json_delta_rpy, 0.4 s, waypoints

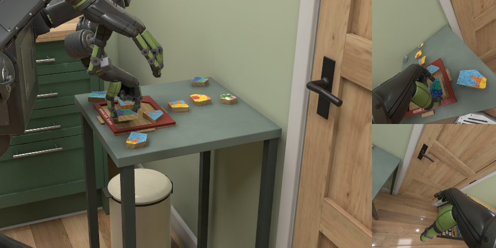R 335 -361 300, 0 0 -100, 100 0 0, 96, tips 15 -12 123, 21 106 124, 4 106 125, -13 107 122, -28 104 102. L 334 18 52, 0 0 -100, -90 -43 0, 29, tips 15 -16 124, 15 -75 125, 7 -44 68, -10 -41 60, -21 -40 55. Base. Camera 334 -1351 635, 11 90 -41, 99 -11 2

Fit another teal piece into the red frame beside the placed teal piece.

{"right": {"position": {"x": 0.2, "y": -0.3, "z": -0.2}, "rotation": {"roll": -0.1, "pitch": 0.0, "yaw": 0.0}}, "left": {"position": {"x": -1.0, "y": -1.5, "z": -8.6}, "rotation": {"roll": 0.6, "pitch": -0.9, "yaw": -0.5}, "grip": 0.15, "thumb": {"thumb_x": -0.7, "thumb_y": -5.2, "thumb_z": -0.1}, "index": {"index_x": 0.5, "index_y": 5.5, "index_z": -0.7}, "middle": {"middle_x": 0.0, "middle_y": 0.0, "middle_z": -0.1}, "ring": {"ring_x": -0.1, "ring_y": 0.8, "ring_z": 0.9}, "little": {"little_x": 0.5, "little_y": 0.4, "little_z": 0.5}}, "base": {"forward": -0.1, "left": 0.0, "turn_left": 0.0}}
